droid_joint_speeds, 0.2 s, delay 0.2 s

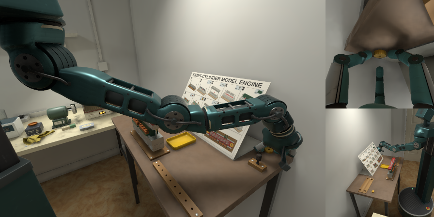R joints 67 58 39 2 -59 -117, 427 -583 24, 64 2 -77, 35 88 32, 41, tips 0 -28 152, 25 14 152, -25 15 152. Torso joints 564. Base. Camera -160 -418 395, 85 39 -37, 39 -92 -7

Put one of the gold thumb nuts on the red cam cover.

[0.00, 0.00, 0.01, 0.00, 0.00, 0.00, 0.82, 0.000, 0.033, -0.002, -0.024, -0.013, 0.000, 0.036, -0.020, 0.000, 0.000, 0.000, 0.000, 0.00]
